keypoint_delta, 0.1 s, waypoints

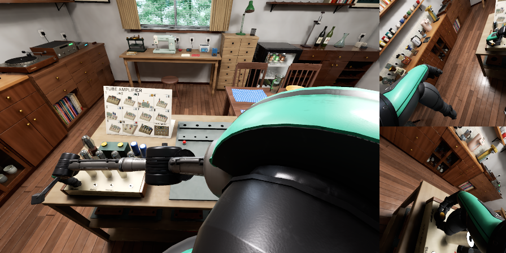R -480 586 301, 2 99 13, -95 -2 31, 18, tips 14 27 124, 24 61 125, 6 60 125, -10 44 56, -22 42 50. L -497 166 -209, 0 100 0, 77 0 -64, 96, tips 15 12 123, 21 -106 124, 4 -106 125, -13 -107 122, -28 -104 102. Base. Head -50 40. Camera 661, 1 66 75, 100 -2 0

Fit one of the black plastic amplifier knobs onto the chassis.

R500513499487500506516501497t506533487i496482493m499488494r500499500l501500500 L498501501500499499500500499 B500500500 E501500
